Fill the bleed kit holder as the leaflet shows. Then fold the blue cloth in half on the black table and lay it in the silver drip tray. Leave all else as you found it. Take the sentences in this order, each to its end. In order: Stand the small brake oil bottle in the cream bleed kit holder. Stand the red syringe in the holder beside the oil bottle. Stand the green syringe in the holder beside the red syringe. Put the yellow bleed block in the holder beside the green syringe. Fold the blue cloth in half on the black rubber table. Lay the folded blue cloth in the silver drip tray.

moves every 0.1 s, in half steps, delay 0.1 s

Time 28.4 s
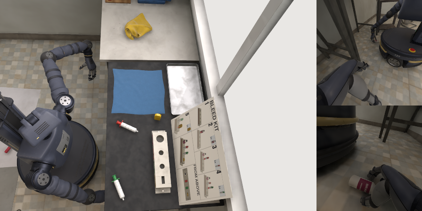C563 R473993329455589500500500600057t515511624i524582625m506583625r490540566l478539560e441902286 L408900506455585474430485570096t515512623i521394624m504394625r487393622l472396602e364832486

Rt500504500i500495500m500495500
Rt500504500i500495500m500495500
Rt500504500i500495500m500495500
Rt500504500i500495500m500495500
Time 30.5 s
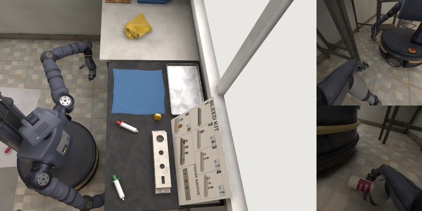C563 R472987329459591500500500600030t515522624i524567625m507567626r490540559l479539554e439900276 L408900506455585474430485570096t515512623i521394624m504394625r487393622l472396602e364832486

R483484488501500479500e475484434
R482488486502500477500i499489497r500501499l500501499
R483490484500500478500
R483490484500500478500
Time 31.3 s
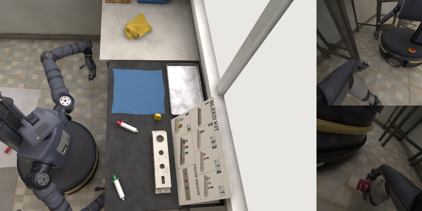C563 R466982323493600500500500600030t515522624i524567625m506567625r490542556l478542551e426894251 L408900506455585474430485570096t515512623i521394624m504394625r487393622l472396602e364832486

R488492488500500480500
R489492490501500484500
R489496492501500488500
R494498496
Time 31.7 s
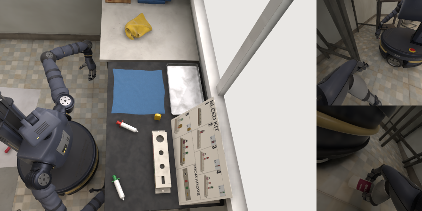C563 R464980320507600500500500600030t515522624i524567625m506567625r490543556l478542551e420892244 L408900506455585474430485570096t515512623i521394624m504394625r487393622l472396602e364832486

hold
hold
hold
R502496499499500498500e504492498 L500496500
R502490499e504486498 L500490500e497490499
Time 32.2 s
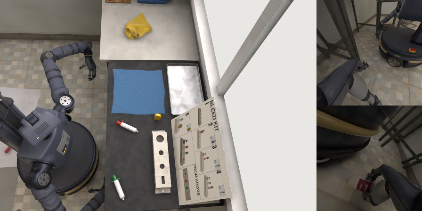C563 R463980320508600500500500600030t515522624i524567625m506567625r490543556l478542551e419892243 L408900506455585474430485570096t515512623i521394624m504394625r487393622l472396602e364832486

R500484500e502482499 L500484500e497484499
R498478501e500478500 L500478500e500478500
R500472500e500472500 L500472500e500470500
R500466500e500466500 L500466500e500464500
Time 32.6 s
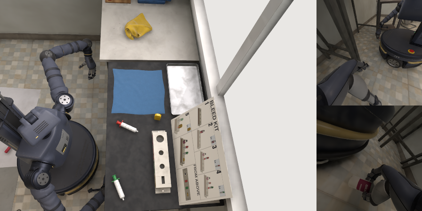C563 R463975320509600500500500600030t515522624i524567625m506567625r490543556l478542551e420886243 L408895506455585474430485570096t515512623i521394624m504394625r487393622l472396602e364827486

R500460500e500460500 L500460500e497462499
R500454500e499456498 L500454500e497458499
R500448500e498454496 L500450500e497454499
R500450500e500454496 L500450500e497454499
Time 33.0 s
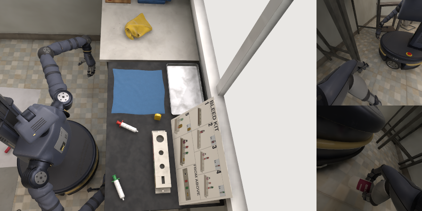C563 R463966320509600500500500600030t515522624i524567625m506567625r490543556l478542551e420879243 L408886506455585474430485570096t515512623i521394624m504394625r487393622l472396602e363820486

R500458500e502458499 L500458500e499458498
R500462500e500462500 L500462500e500460500
R500462500e500462500 L500462500e500462500
R500460500e500460500 L500460500e497462499
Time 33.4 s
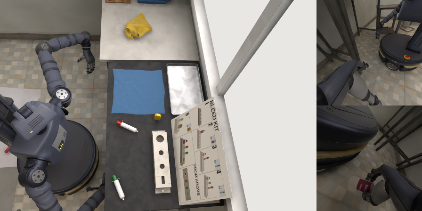C563 R463957320509600500500500600030t515522624i524567625m506567625r490543556l478542551e420870242 L408877506455585474430485570096t515512623i521394624m504394625r487393622l472396602e363811486

R500458500e500458500 L500460500e499460498
R500458500e500458500 L500458500e500458500
R500460500e500460500 L500460500e500458500
R500458500e500460500 L500460500e500460500
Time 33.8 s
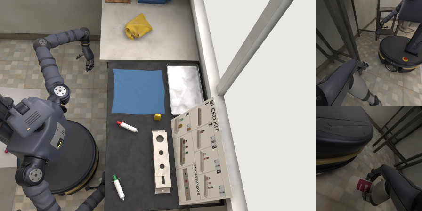C563 R463947320509600500500500600030t515522624i524567625m506567625r490543556l478542551e420860242 L408868506455585474430485570096t515512623i521394624m504394625r487393622l472396602e363802486

R500460500e500460500 L500460500e500460500
R500462500e500460500 L500462500e500460500
R500462500e500462500 L500462500e500460500
R500462500e500462500 L500462500e500462500
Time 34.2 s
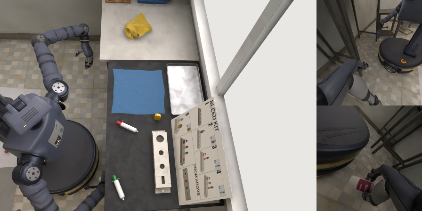C563 R463939320509600500500500600030t515522624i524567625m506567625r490543556l478542551e420852242 L408859506455585474430485570096t515512623i521394624m504394625r487393622l472396602e363793486

R500462500e500462500 L500462500e500462500
R500460500e500462500 L500462500e499462498
R500460500e500462500 L500460500e499462498
R500462500e500462500 L500460500e497462499
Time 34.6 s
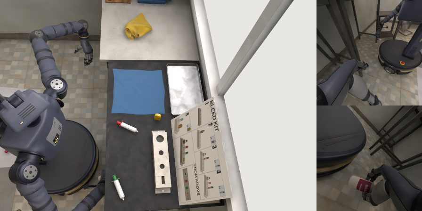C563 R463929320509600500500500600030t515522624i524567625m506567625r490543556l478542551e420841242 L408849506455585474430485570096t515512623i521394624m504394625r487393622l472396602e363782486

R500462500e500460500 L500462500e500460500
R500460500e500460500 L500462500e500460500
R500460500e500460500 L500462500e500460500
R500458500e500460500 L500458500e497460499
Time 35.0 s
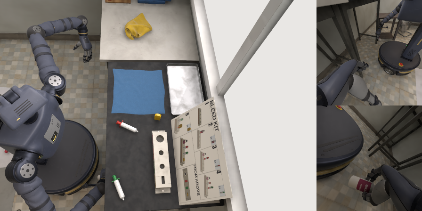C563 R463921320509600500500500600030t515522624i524567625m506567625r490543556l478542551e420834242 L408842506455585474430485570096t515512623i521394624m504394625r487393622l472396602e363776486

R500460500e500460500 L500458500e499458498
R500462500e500462500 L500462500e500460500
R500460500e500460500 L500462500e499462498
R500458500e500458500 L500458500e497460499
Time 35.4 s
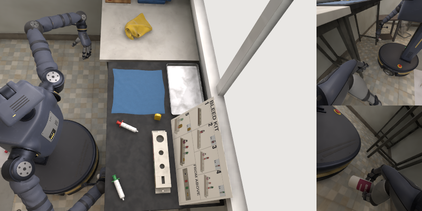C563 R463913320509600500500500600030t515522624i524567625m506567625r490543556l478542551e420826242 L408833506455585474430485570096t515512623i521394624m504394625r487393622l472396602e363767486

R500458500e500458500 L500456500e499456498
R500458500e500460500 L500458500e499458498
R500460500e500460500 L500460500e499460498
R500460500e500460500 L500462500e500460500
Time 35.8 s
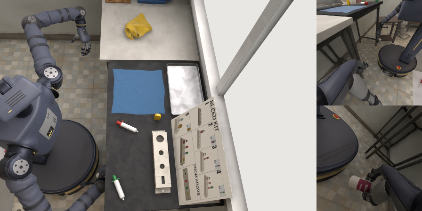C563 R463903320509600500500500600030t515522624i524567625m506567625r490543556l478542551e420817242 L408824506455585474430485570096t515512623i521394624m504394625r487393622l472396602e363758486

R500460500e500460500 L500460500e500460500
R500460500e500460500 L500460500e499460498
R500460500e500460500 L500460500e499460498
R500460500e500460500 L500462500e499460498
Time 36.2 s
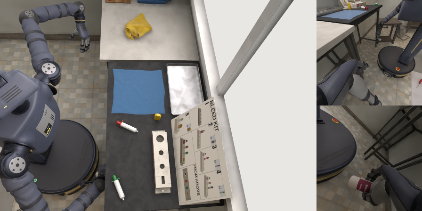C563 R463894320509600500500500600030t515522624i524567625m506567625r490543556l478542551e420808242 L408815506455585474430485570096t515512623i521394624m504394625r487393622l472396602e363749486

R500462500e500460500 L500462500e500460500
R500460500e500460500 L500460500e499460498
R500462500e500462500 L500462500e499460498
R500466500e501464502 L499468498e500464500
